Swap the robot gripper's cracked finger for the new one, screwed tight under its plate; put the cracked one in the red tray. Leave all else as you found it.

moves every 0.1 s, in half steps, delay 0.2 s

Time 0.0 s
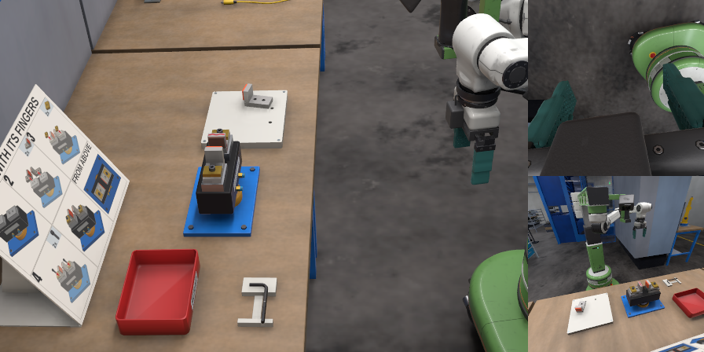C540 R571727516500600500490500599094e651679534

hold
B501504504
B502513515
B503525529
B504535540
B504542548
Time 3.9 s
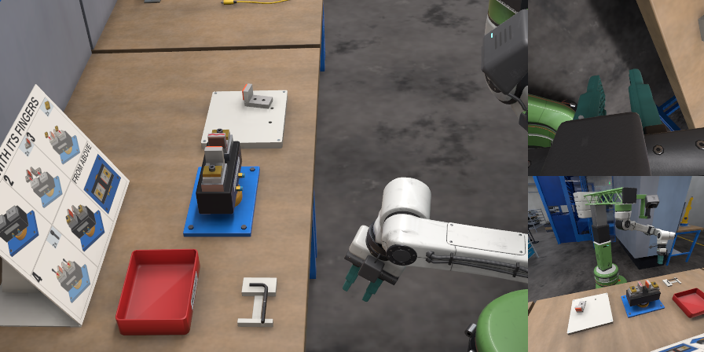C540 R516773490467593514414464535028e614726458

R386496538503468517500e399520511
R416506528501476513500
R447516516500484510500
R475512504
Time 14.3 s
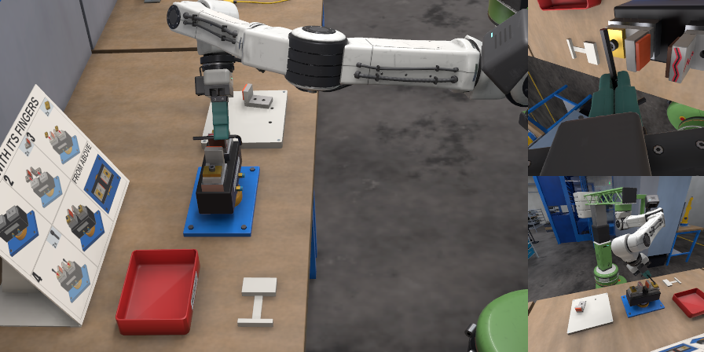C540 R460741560503583445494555583006e506679532

R535550390551426522500e591552316
R532552390549426528500e609564329
R527552391544428534500e631570343
R522554390538430540500
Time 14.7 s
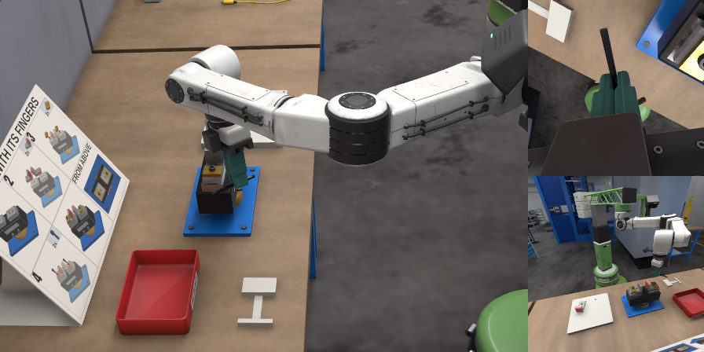C540 R469752537509598485443518580006e520688493

R522558390532432541500e654576389
R521562389524434545500e659574413
R517566391519436546500e652580440
R514568409512448538500e625578467
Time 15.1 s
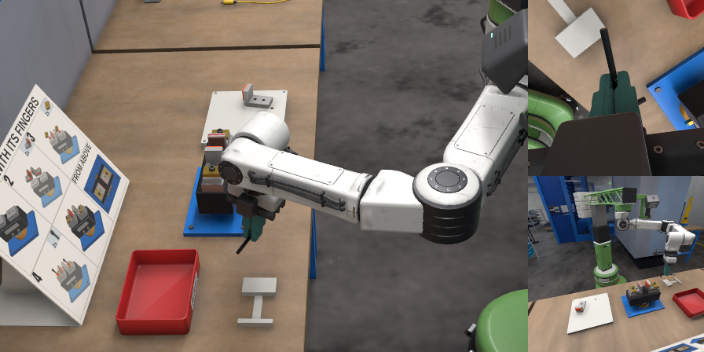C540 R474764514480598509411478541006e550703465

R512564432506462529500e591566487
R507550466501480516500
R504530488
R501514498
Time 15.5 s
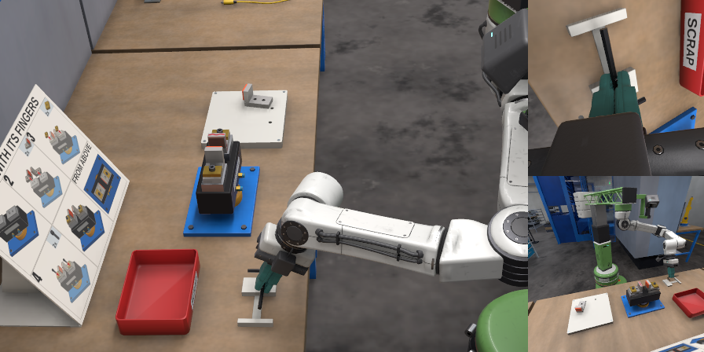C540 R477778496454588505412453507006e576719457

hold
hold
hold
R499508502
R499516502502500501500
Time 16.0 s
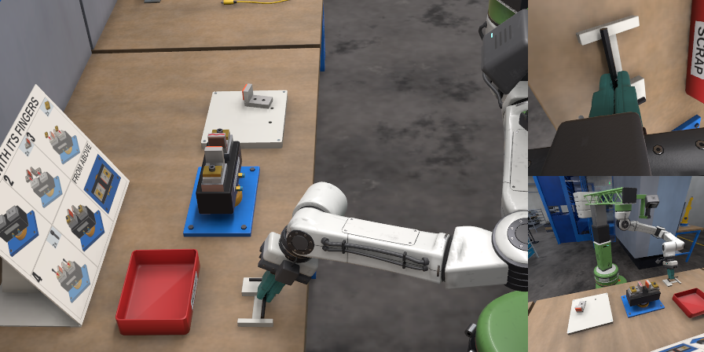C540 R477781496453588504412453506006e579722457

R499518502
R500512500500500500510
R500506500500500500508
hold
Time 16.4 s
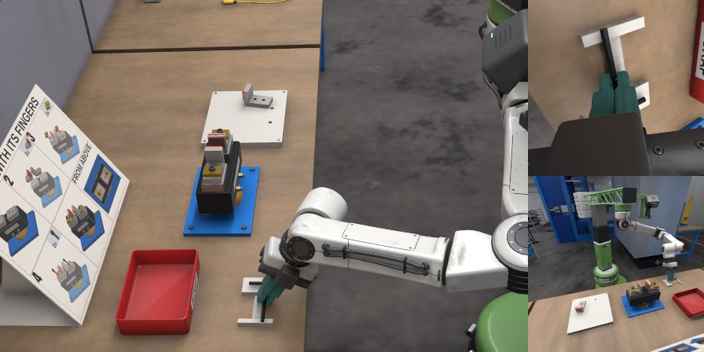C540 R477784496453588504412452506006e579724458

hold
hold
hold
hold
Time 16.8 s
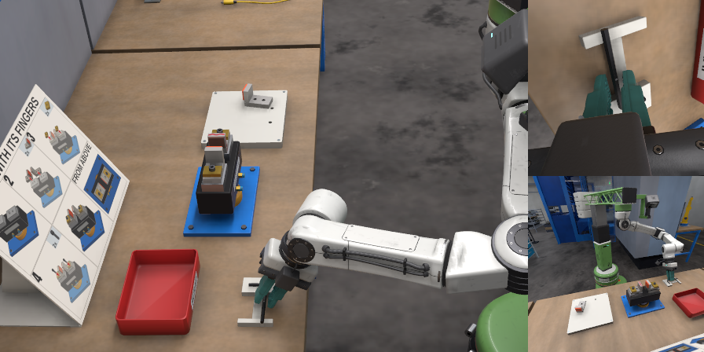C540 R477784496453588504412452506014e579725458

hold
R506482499
R508464503498504499500
R504446522500528497500e491460491
R496440544499556494500
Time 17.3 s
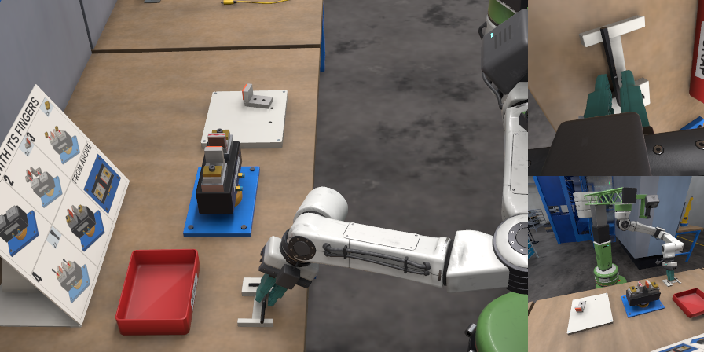C540 R478782496453588504412453506014e579724457

R491440560496582492500
R490446572494598491505
R491450575493606493500
R492454576492610494500e409472530
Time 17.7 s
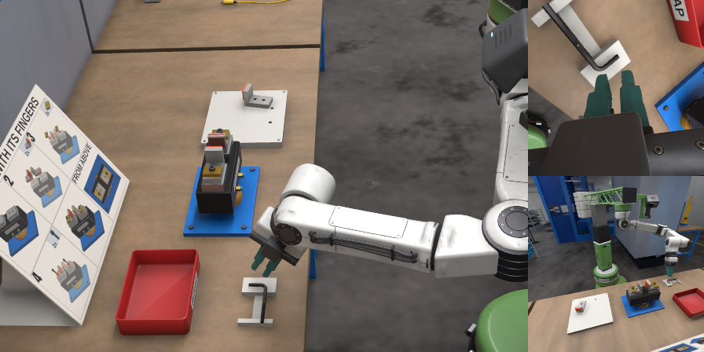C540 R476770506463590522422457546014e574716457

R491456575491612496500e399468541
R490460572490612497500e398466549
R492462569488612499500e399462558
R491464567489610502500e404458564
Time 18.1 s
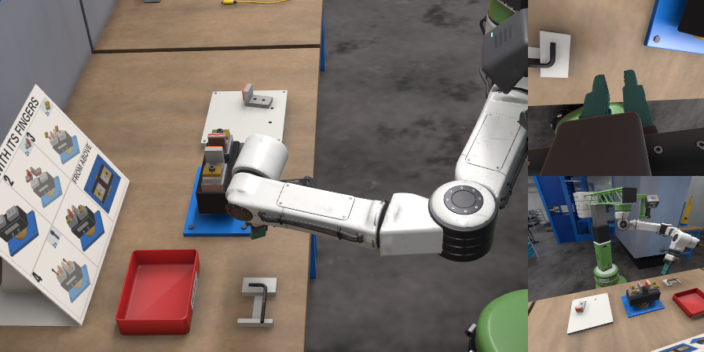C540 R474760521492593535478464591019e555710463

R489466566489610505500e408464572
R488466565491610506500e419462575
R486468564493610507500e425458577
R484470563493610510500
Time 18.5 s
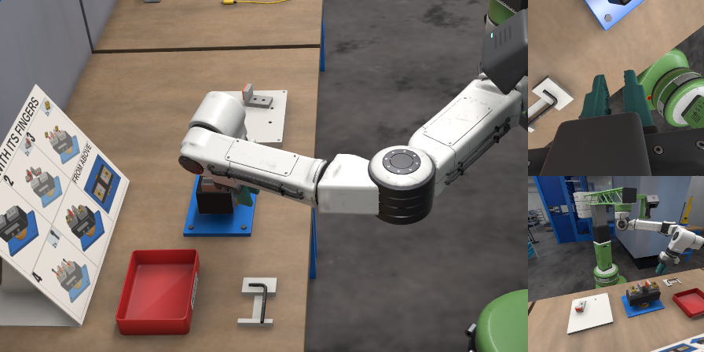C540 R472752536516596524553472580019e535703476

R482472563495612511500
R479472564496612512500e452470574
R478474565501610513500e463464565
R478476565503610512500
